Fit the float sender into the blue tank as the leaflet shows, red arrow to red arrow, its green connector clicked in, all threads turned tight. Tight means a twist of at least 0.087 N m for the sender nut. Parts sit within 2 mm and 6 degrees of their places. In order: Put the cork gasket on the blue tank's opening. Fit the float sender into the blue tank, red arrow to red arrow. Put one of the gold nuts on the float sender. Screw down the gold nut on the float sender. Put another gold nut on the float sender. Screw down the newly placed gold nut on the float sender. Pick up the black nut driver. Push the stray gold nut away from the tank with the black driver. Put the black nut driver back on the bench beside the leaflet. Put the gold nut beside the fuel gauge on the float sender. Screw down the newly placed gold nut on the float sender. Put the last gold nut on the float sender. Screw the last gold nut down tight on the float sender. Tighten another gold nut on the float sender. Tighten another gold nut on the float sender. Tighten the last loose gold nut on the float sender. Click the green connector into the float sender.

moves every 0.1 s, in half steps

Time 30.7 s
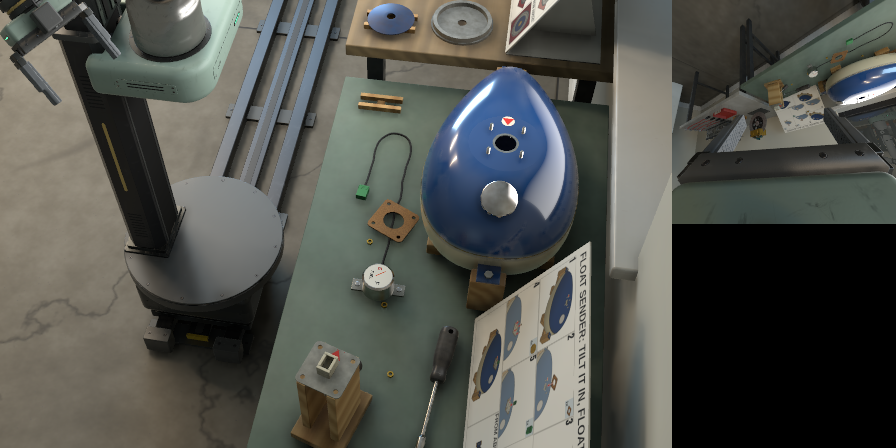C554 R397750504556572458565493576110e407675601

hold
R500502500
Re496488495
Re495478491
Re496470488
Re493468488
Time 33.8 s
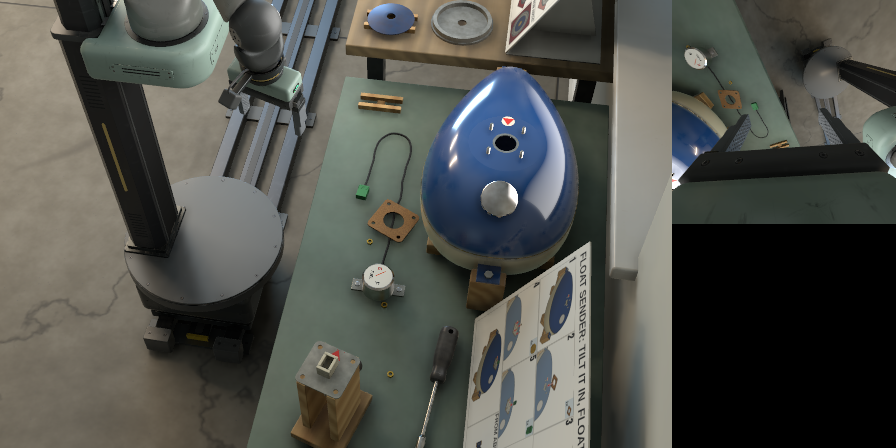C554 R466788515499599510408495538096e418673563

R574554500471418508500
R578558499470418504500
R580560498472420500500e549524474
R582564497472420494500e549526474
R586570496471422490500e558530477
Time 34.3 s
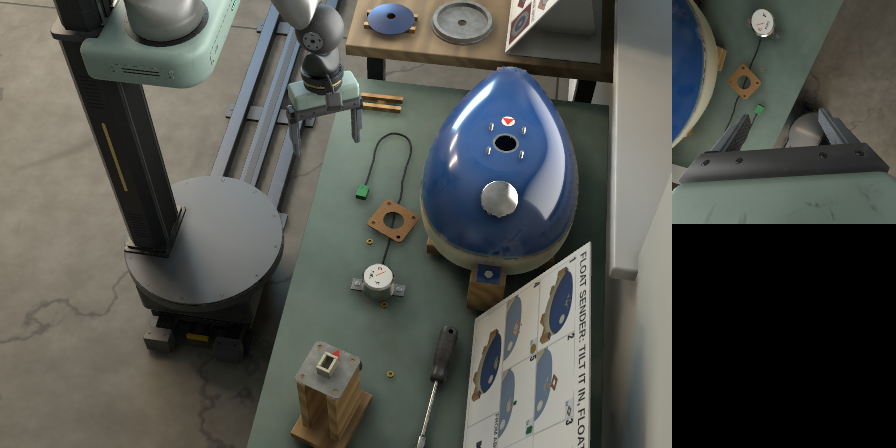C554 R489805515503598481408496462096e432679556

R586578496474428487500
R582582497480434485500
R563574496487450487500
R546562494491468492500
R538560493492476493500
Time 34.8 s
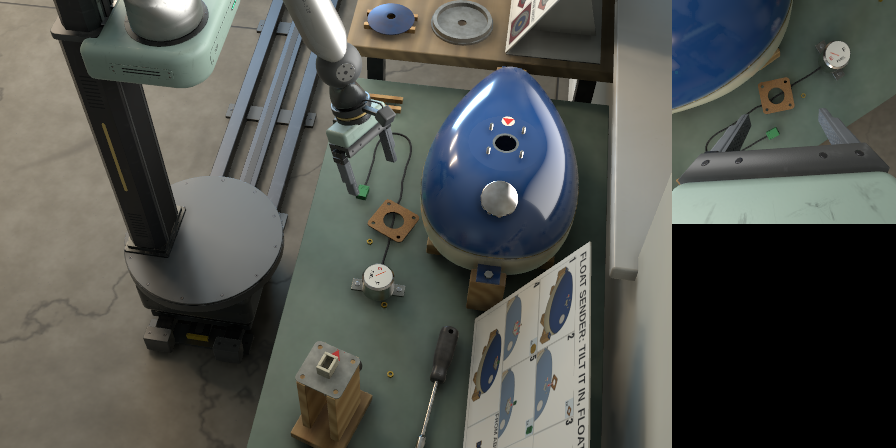C554 R508825514525593474437496423096e453691553

R536564494495480494500
R534560491496486495500e605560562
R523546490496492495500e578550548
R513528494e543534522
R505512493
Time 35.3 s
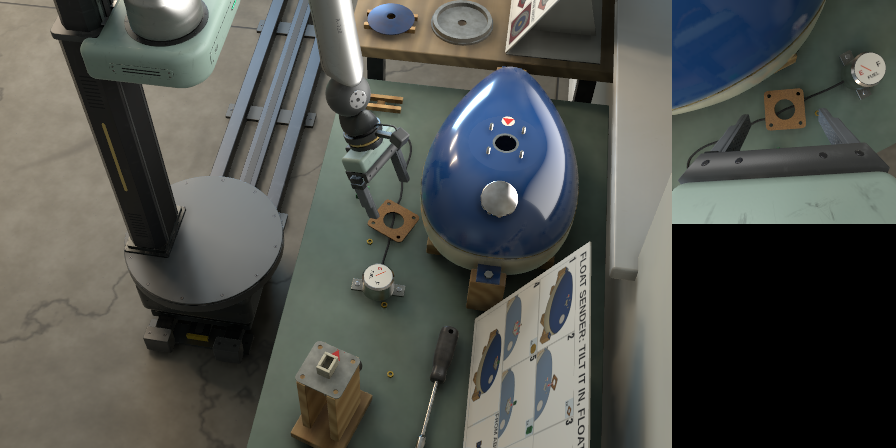C554 R514838513531592475445496417096e475703564

R502506499
R500500500498500501500
hold
hold
R502510496500500500491
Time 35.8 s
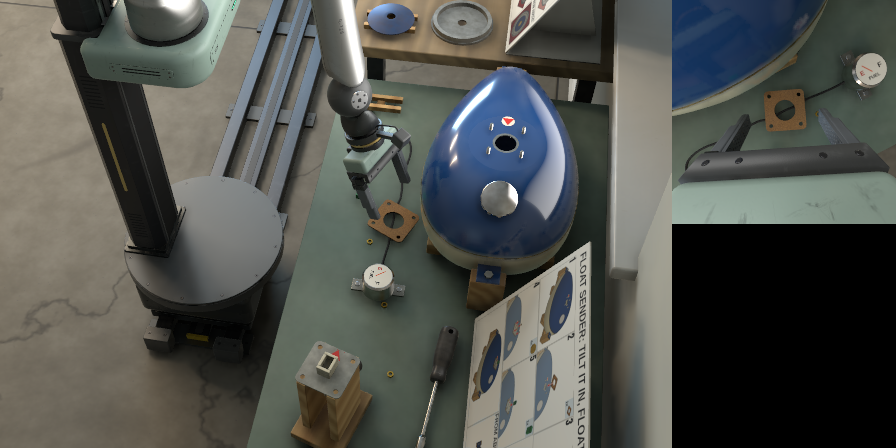C554 R515838513530592474445495417096e476704565

R503522495502500499500
R507536492
R510544490
R511546491
R509538493
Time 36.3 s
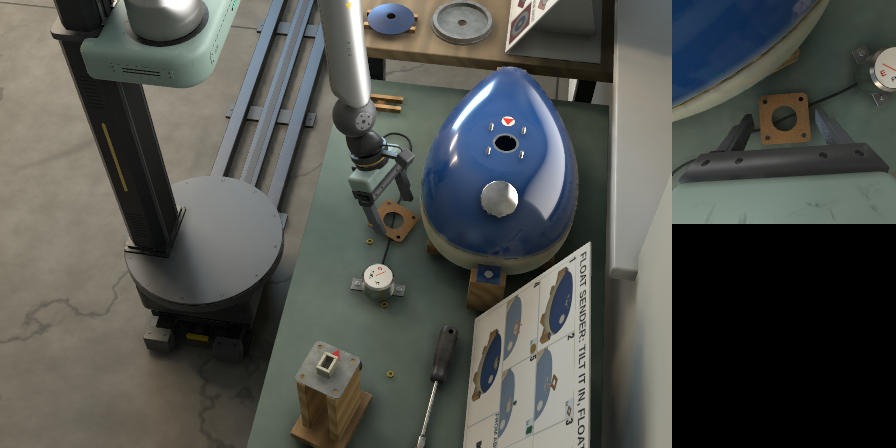C554 R517849511531592475445496417087e482714563

R506524495
R503512498
hold
hold
hold
R500500500502500499485
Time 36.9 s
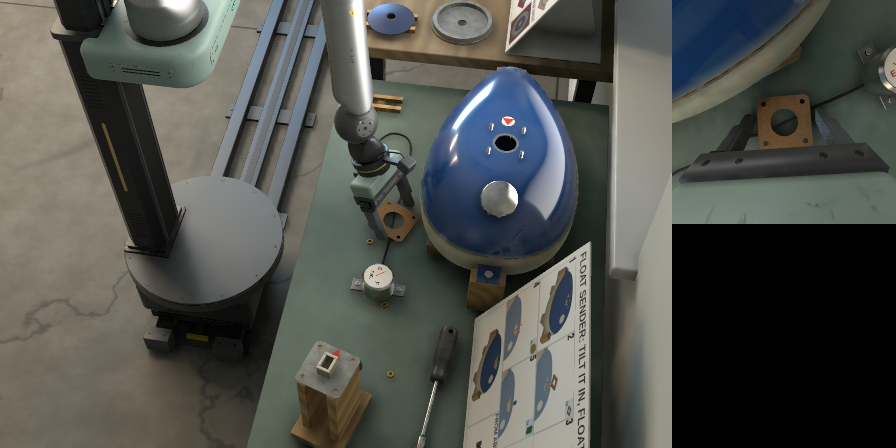C554 R518852510531592475445496417087e484717563

hold
hold
hold
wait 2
R498494501500502500500
R495486504500506500500
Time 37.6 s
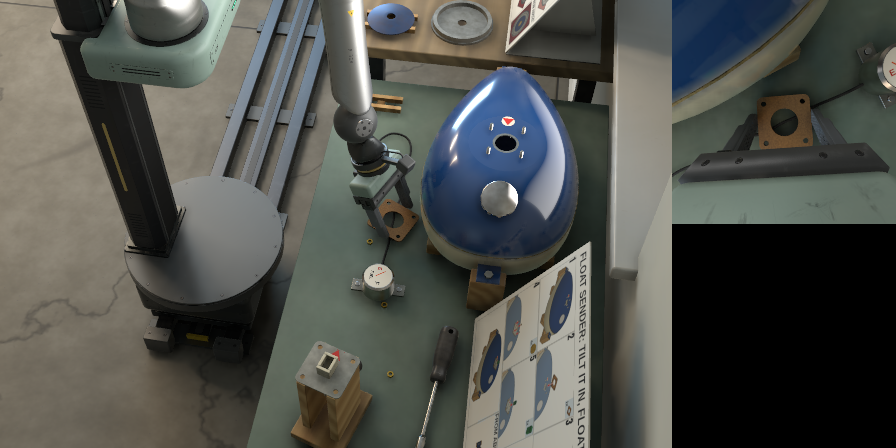C554 R517851510531592475444497417075e483716562

R489468509500514500500
R483452514500522500500
R481430518499528498500
R481412521499530498500
R489400524499524498500
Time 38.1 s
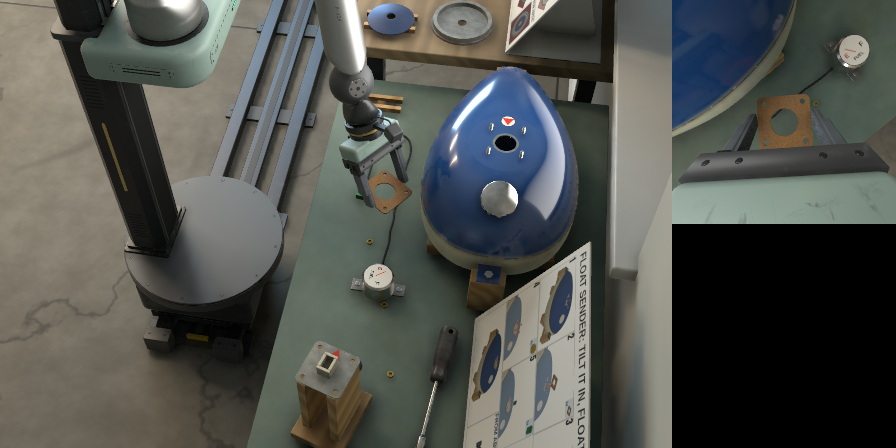C554 R513832515526591468426497432075e476702569

R499396524499514498500
R515396522500500497500
R529398518500488497500
R546400512500478497500e403458455
R560404508499472496500e419476452
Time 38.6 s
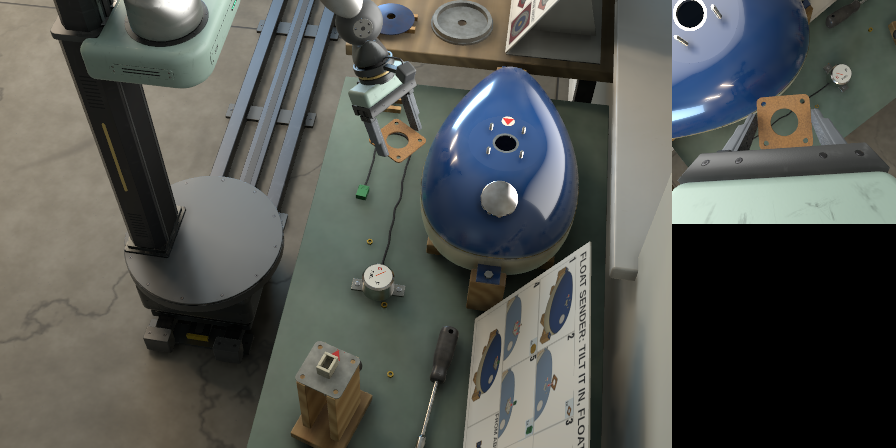C554 R521804520530590469432498427075e451683565

R572412504499466496500e440492450
R582422501499462496500e461508447
R593432498501460494500
R597444494501460494500
R601460486500462497500
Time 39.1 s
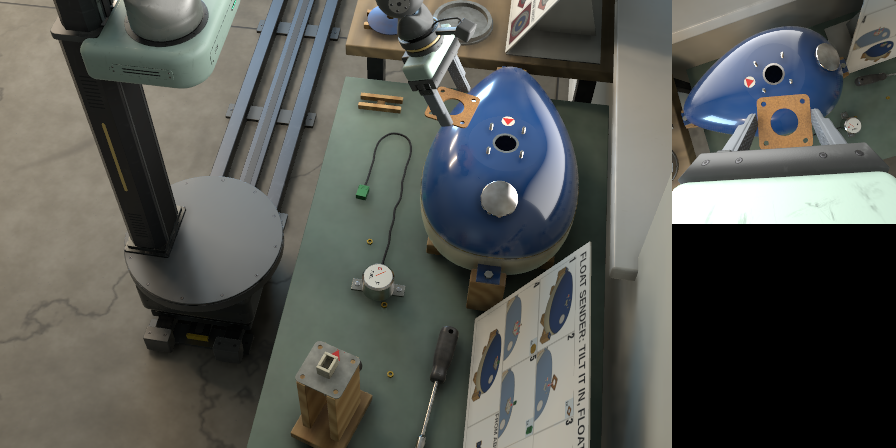C554 R545784519542589483462500407075e442687550

R600474482500466497500
R586488480500474497500
R568496482500480497500
R548502487499488498500
R531506491499496498500
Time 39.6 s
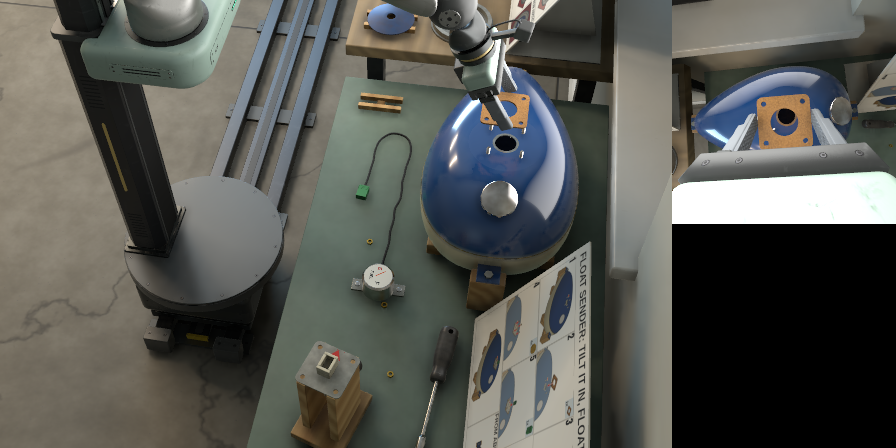C554 R564782515546588492481501402075e452702538

R513504494
hold
hold
hold
R501506502
R501514502
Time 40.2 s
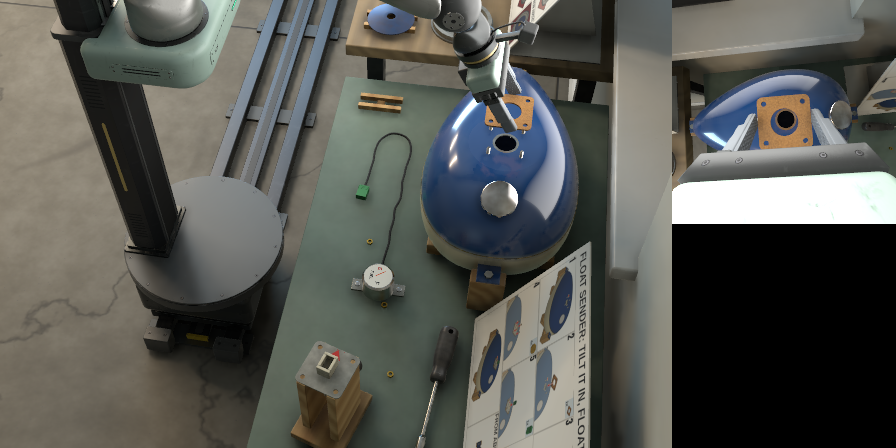C554 R565783514546588491481500402075e454704538

R500526500500498500500e501514489
R502534499
R502542499
R503546500
R502540499
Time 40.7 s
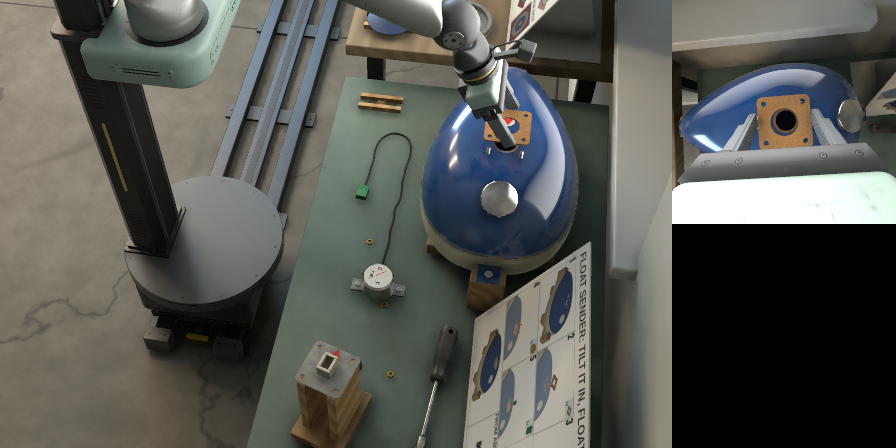C554 R566793514546588492482501402075e456708536

R500534497
R500528500
R500522500
R500518500
R500514500
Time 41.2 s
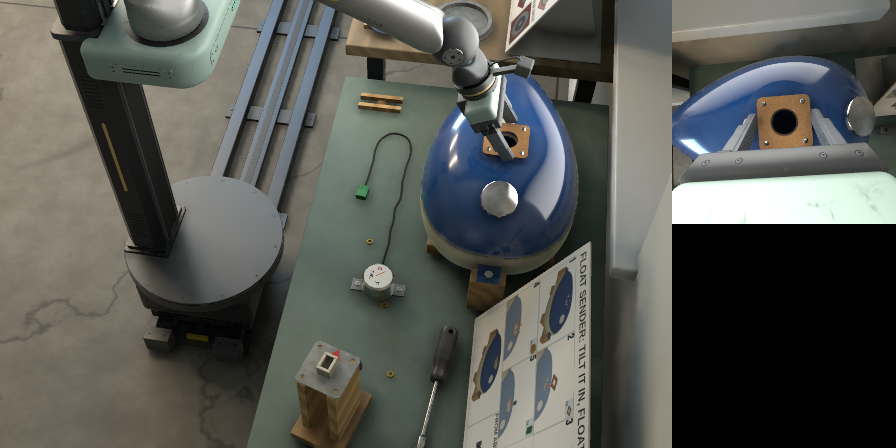C554 R566800514546588492482500402075e458711535

R500510500
R498508501
hold
hold
R500500500500500500500
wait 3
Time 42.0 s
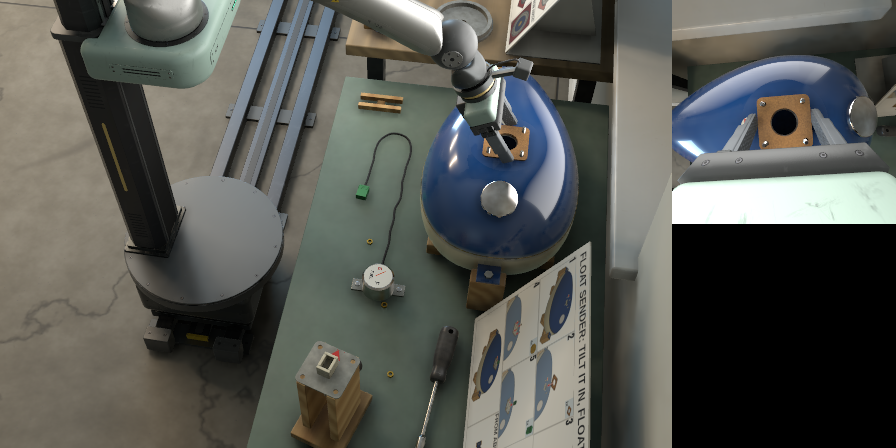C554 R566801514547588491482500402075e458711535

R500500500500500500515
hold
hold
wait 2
R498496501501500502500
R492486499
